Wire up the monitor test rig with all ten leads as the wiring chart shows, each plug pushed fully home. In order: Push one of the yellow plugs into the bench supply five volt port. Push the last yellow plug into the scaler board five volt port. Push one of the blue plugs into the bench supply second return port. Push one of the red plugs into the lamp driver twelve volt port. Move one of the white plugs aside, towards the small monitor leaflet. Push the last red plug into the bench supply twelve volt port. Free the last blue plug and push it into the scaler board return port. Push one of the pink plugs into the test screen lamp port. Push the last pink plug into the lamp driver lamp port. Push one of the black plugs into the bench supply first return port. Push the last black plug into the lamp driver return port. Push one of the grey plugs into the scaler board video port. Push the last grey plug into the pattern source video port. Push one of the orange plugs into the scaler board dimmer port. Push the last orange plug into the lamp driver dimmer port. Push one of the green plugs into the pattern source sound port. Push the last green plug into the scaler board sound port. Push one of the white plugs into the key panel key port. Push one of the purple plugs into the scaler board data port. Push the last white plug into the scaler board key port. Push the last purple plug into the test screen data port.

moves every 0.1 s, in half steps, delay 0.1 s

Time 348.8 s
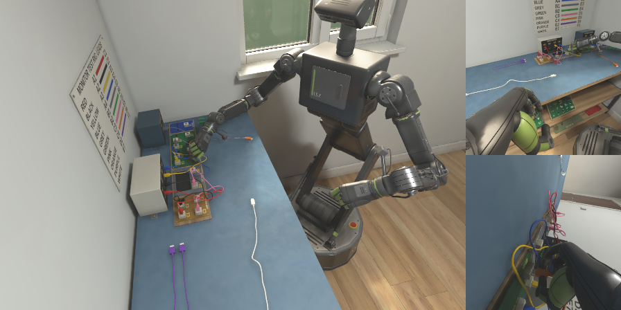C540 R429712505415549480521496402004t517533607i522558609m506546562r490544555l478542551e517689590 L579691414493586550599500514015t517474607i517432608m507456574r490460566l479461560e658688429

R502504501
R502506501t503513493i499487492m500499500r500500501
R503508500t503516491i499485490
Rt503518490i498483489
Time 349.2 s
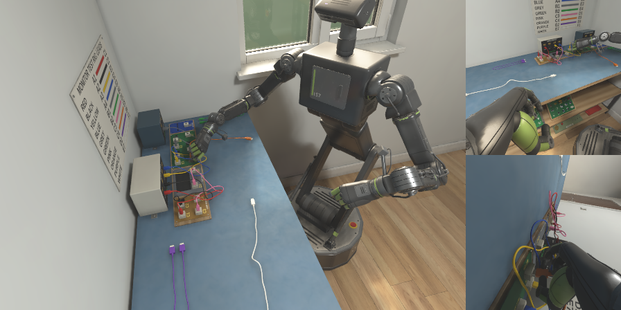C540 R430712505415549480521496402004t516533607i523558609m506546562r490543555l478542551e517689590 L579691414493586550599500514015t517474607i517432608m507456574r490460566l479461560e658688429

Rt504520488i498481487
Rt506522487i502479485
Rt506524485i503476482
Ri504476482
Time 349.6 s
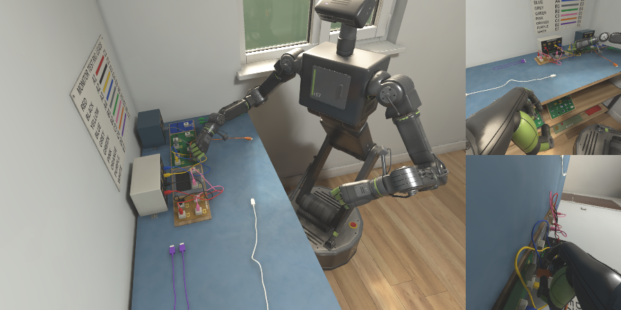C540 R430713505415549480521496402004t514534607i519559609m507545562r490543556l478542551e518689590 L579691414493586550599500514015t517474607i517432608m507456574r490460566l479461560e658688429

R499504502501500496500
R498504503503500490500
R497506505504500488500
R497506505503500490500
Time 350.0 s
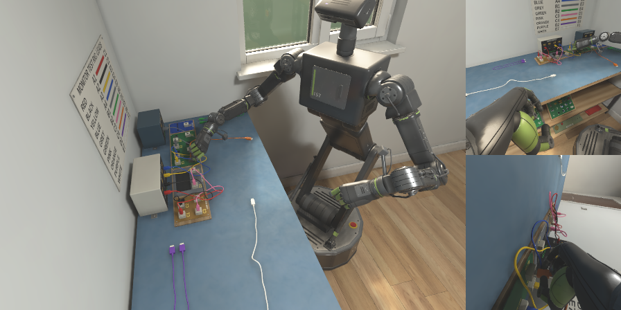C540 R430713505417552480521496402003t514534606i519559609m507545562r490544556l478542551e517688590 L579691414493586550599500514015t517474607i517432608m507456574r490460566l479461560e658688429

hold
hold
hold
hold
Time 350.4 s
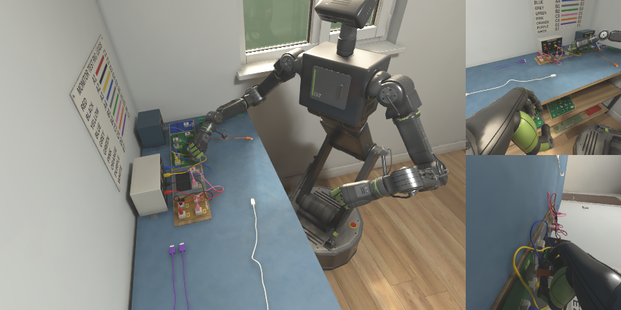C540 R430713505419556480521496402003t514534606i519559609m507545562r490544556l478542551e515688590 L579691414493586550599500514015t517474607i517432608m507456574r490460566l479461560e658688429

hold
hold
hold
hold
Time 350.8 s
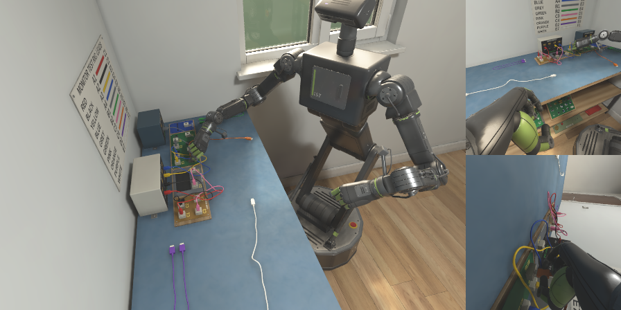C540 R429713505419556480521496402003t514534606i519559609m507545562r490544556l478542551e515688590 L579691414493586550599500514015t517474607i517432608m507456574r490460566l479461560e658688429

hold
hold
hold
hold
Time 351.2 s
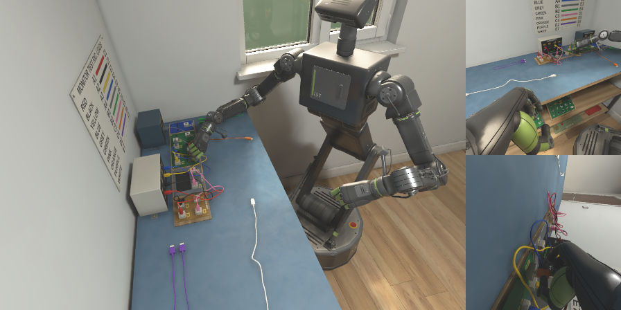C540 R429713505419556480521496402003t514534606i519559609m507545562r490543556l478542551e515688590 L579691414493586550599500514015t517474607i517432608m507456574r490460566l479461560e658688429

hold
hold
hold
hold
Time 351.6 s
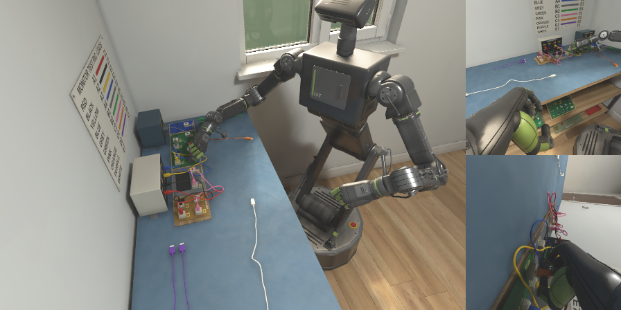C540 R429713505419556480521496402003t515534606i519559609m507545562r490543556l478542551e515688590 L579691414493586550599500514015t517474607i517432608m507456574r490460566l479461560e658688429

R499506504501500496500
R499508504502500494500
R498508506502500494500
R498510506
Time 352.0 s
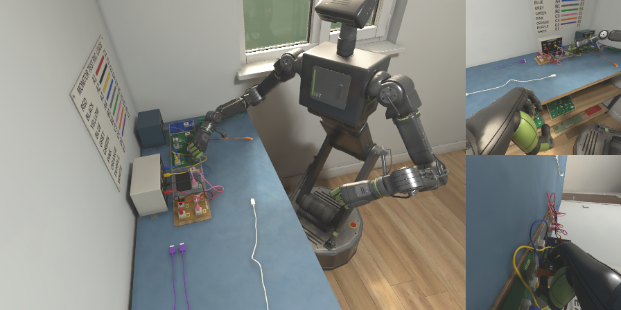C540 R429713505421558481521495402003t515534606i519559609m507545562r490543556l478542551e515687590 L579691414493586550599500514015t517474607i517432608m507456574r490460566l479461560e658688429

R498510506
hold
hold
R500510507495500497500
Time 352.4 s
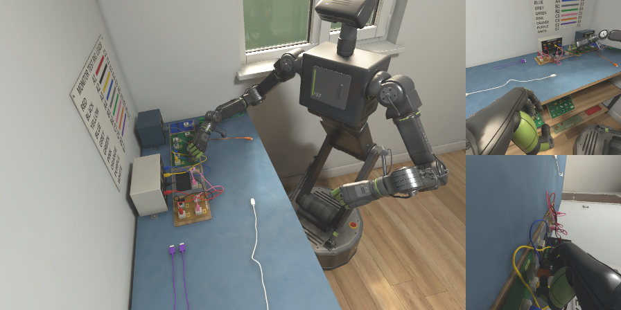C540 R429713505421558480521495402003t515534606i519559609m507545562r490543556l478542551e514687590 L579691414493586550599500514015t517474607i517432608m507456574r490460566l479461560e658688429

R499510509489498495500
R499512509487498494500
R500512507487500494500
R500512507492500497500
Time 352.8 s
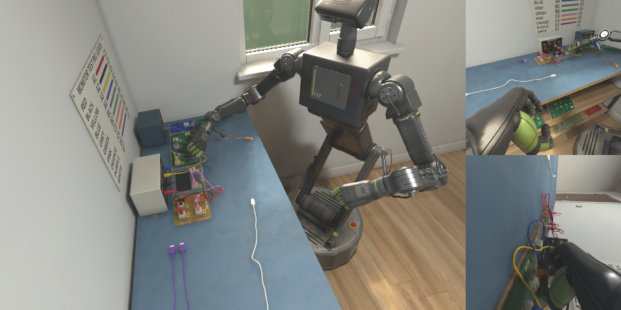C540 R429713506423559474521485403003t514534606i519559609m507545562r490544556l478542551e515686592 L579691414493586550599500514015t517474607i517432608m507456574r490460566l479461560e658688429

hold
R499512504501500498500
hold
hold
R499514504502500497500
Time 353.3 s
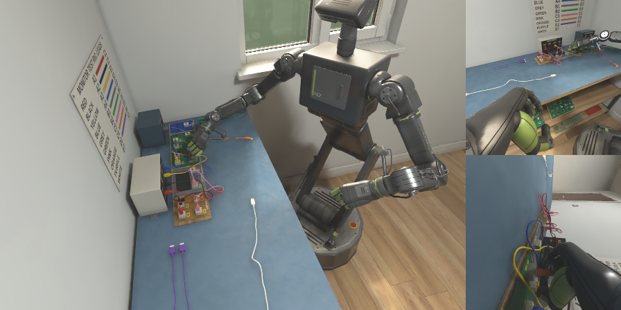C540 R429713506423558473521483404003t514534606i519559609m507545562r490544556l478542551e515686592 L579691414493586550599500514015t517474607i517432608m507456574r490460566l479461560e658688429

R499518504
R499520504
R499522504504500498500
R499524504
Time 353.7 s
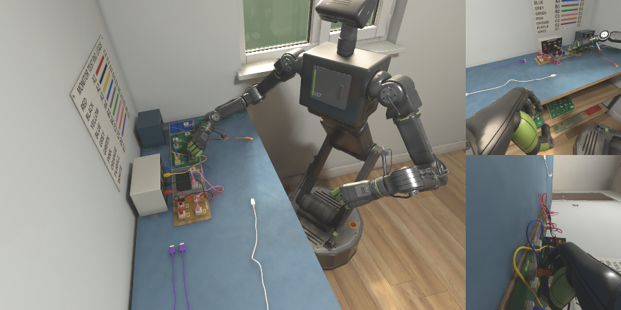C540 R429713506423559474520483404003t514534606i519559609m507545562r490544556l478542551e515686592 L580691414493586550599500514015t517474607i517432608m507456574r490460566l479461560e658688429

R499526504
R499524504504500498500
hold
hold
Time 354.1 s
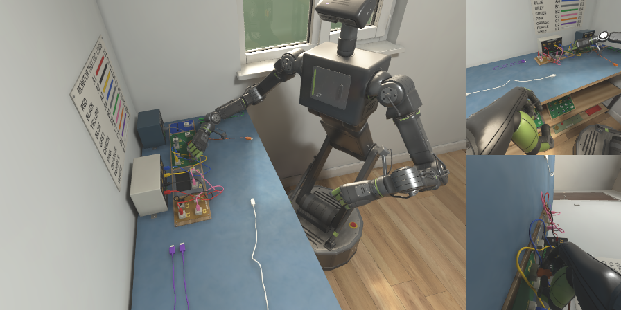C540 R429715506424559475520484403003t514534606i519559609m507545562r490544556l478542551e515687591 L579691414493586550599500514015t517474607i517432608m507456574r490460566l479461560e658688429

R501518506
R500516507504498498500
R498510506510498500500
R499502504518500503500
R498496503524500505500
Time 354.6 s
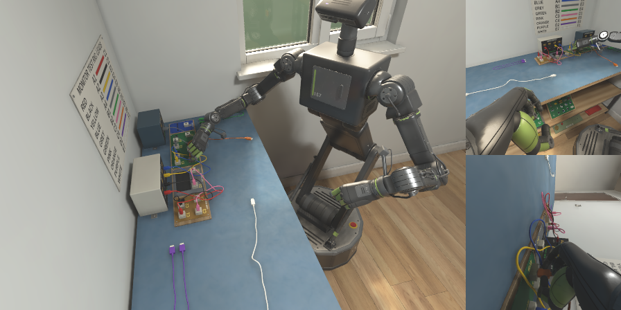C540 R429715506424560476521487403003t514534606i519560609m507545562r490544556l478542551e514686591 L579691414493586550599500514015t517474607i517432608m507456574r490460566l479461560e658688429

R497492505524500505500
R497490505517500504500
hold
hold
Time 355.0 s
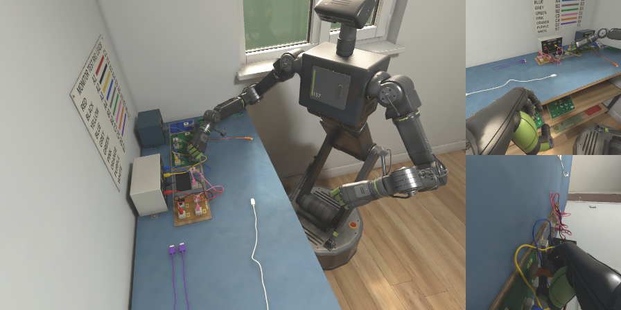C540 R429714506423561485521502402003t516534607i519559609m507545562r490544556l478542551e512685590 L579691414493586550599500514015t517474607i517432608m507456574r490460566l479461560e658688429

hold
R498496506t503522486i504478484m500500501r500499501
Rt502512494i502488491m500499505r500498504l501498504
Rt501500499i500501497m500498508r500498507l501496505
Rt501494499i499506498m500500506r500498508l500498507
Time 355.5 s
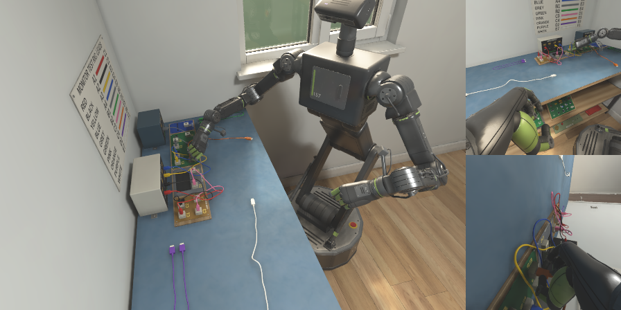C540 R429714506422561485521503402003t517534607i519560609m507544566r490542559l479541553e512685590 L579691414493586550599500514015t517474607i517432608m507456574r490460566l479461560e658688429

R501496506t500492500i498506499m500500506l500499505
Ri499505500m500500505r500499503
R508492503t500498500r500500502
R515486503i500500499
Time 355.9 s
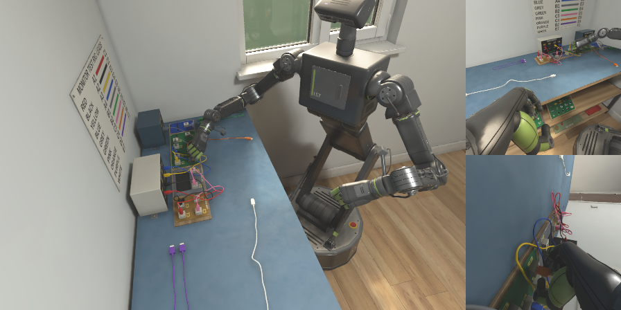C540 R429714507422561485521503402013t517527606i517567608m507543573r490540565l479539559e512685590 L579691414493586550599500514015t517474607i517432608m507456574r490460566l479461560e658688429

R524480505t500501500i500499500
R529480508
R520484507
hold
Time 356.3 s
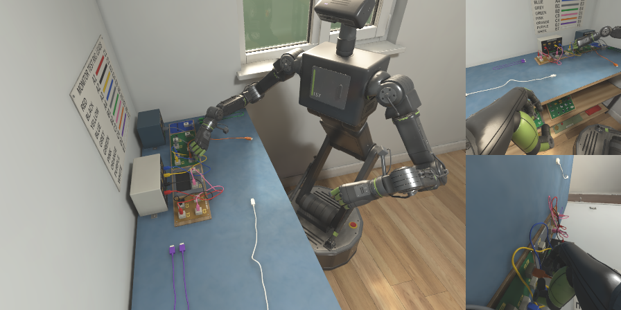C540 R434711508422561485521503402013t517527606i517567608m507543574r490540566l479539559e514684594 L579691414493586550599500514015t517474607i517432608m507456574r490460566l479461560e658688429

hold
hold
hold
R521480505
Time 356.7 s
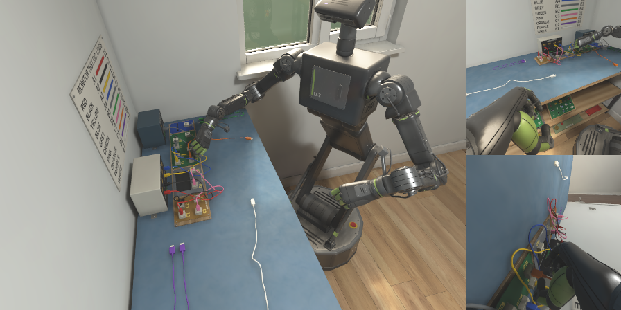C540 R434710508422561485521503402012t517528606i517567608m507543574r490540566l479539559e514684594 L579691414493586550599500514015t517474607i517432608m507456574r490460566l479461560e658688429

R542458510501502498500
R564440516511510488500e515500513
R579436524523520477500e497498500
R580452532533528467500
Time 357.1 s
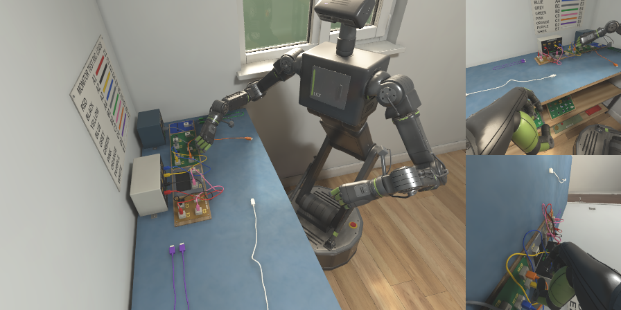C540 R442703510424564489519505402012t517528606i517567608m507543574r490540566l479539559e517684597 L579691414493586550599500514015t517474607i517432608m507456574r490460566l479461560e658688429

R574474540538534461500
R567496547537538455500
R561510553531540449500
R558518556516536443500
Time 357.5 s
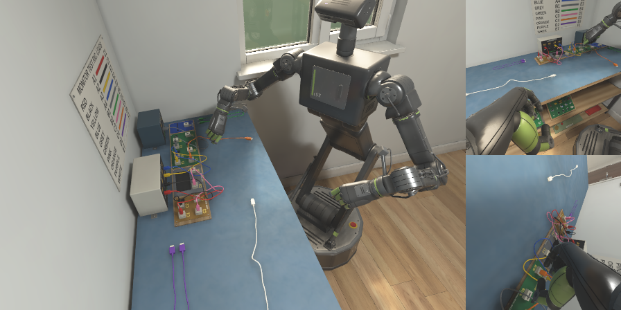C540 R461699521450582527498530405012t517528606i517567608m507543574r490540566l479539559e509680593 L579691414493586550599500514015t517474607i517432608m507456574r490460566l479461560e658688429

R556522559501534440500e513498516
R550522560487532439500e533498540
R544522558473528442500
R541524556466526444500
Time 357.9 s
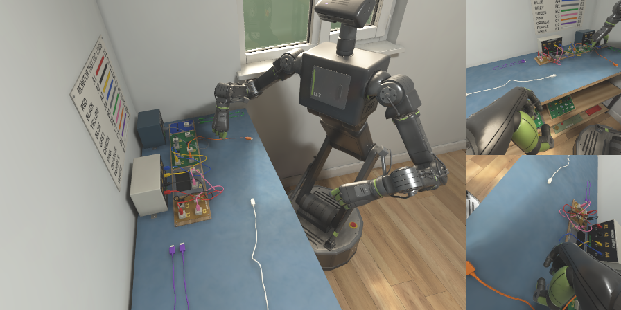C540 R472703532490594533490532406012t517528606i517567608m507543574r490540566l479539559e512680597 L579691414493586550599500514015t517474607i517432608m507456574r490460566l479461560e658688429

R542526554462524446500
R543530553463522449500e574526523
R542536552465520453500e569514527
R540538548473516461500
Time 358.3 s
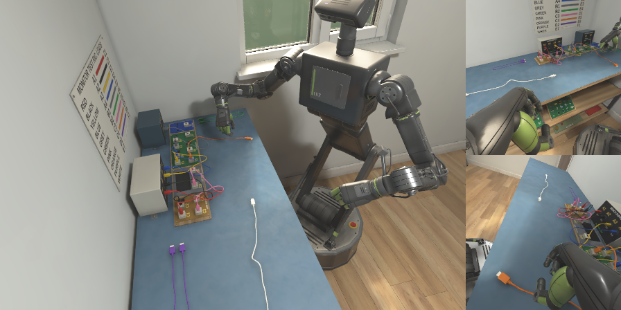C540 R483709542532595504481510402012t517528606i517567608m507543574r490540566l479539559e528686603 L579691414493586550599500514015t517474607i517432608m507456574r490460566l479461560e658688429

R537536541481512472500
R523524523490506486500
R509508509
hold
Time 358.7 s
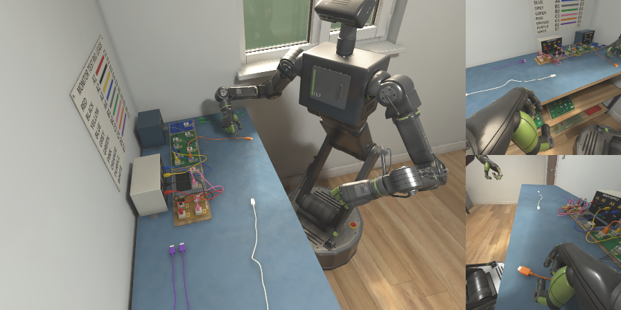C540 R491716550551585485473499404012t517528606i517567608m507543574r490540566l479539559e539689606 L579691414493586550599500514015t517474607i517432608m507456574r490460566l479461560e658688429

hold
hold
hold
R498500499
hold
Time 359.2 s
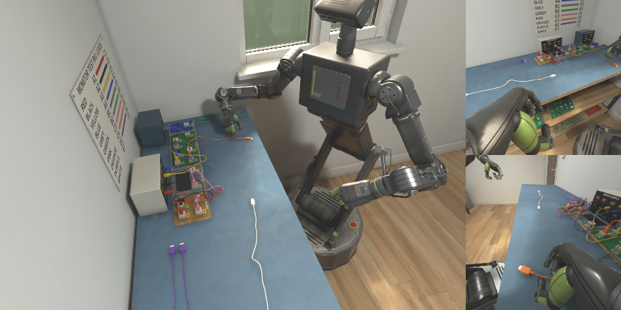C540 R491716550551585486474500404012t517528606i517567608m507543574r490540566l479539559e539688606 L579691414493586550599500514015t517474607i517432608m507456574r490460566l479461560e658688429

R500498497
hold
hold
R500500500
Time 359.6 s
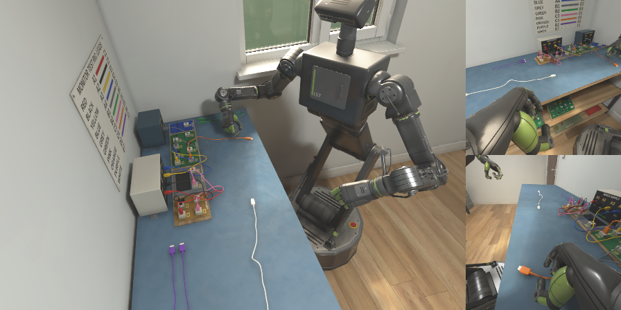C540 R490716549551585486474500403012t517528606i517567608m507543574r490540566l479539559e539688606 L579691414493586550599500514015t517474607i517432608m507456574r490460566l479461560e658688429

R511502495500502500500
R532508486500506500500
R547520479500508500500
R547532479500508500500
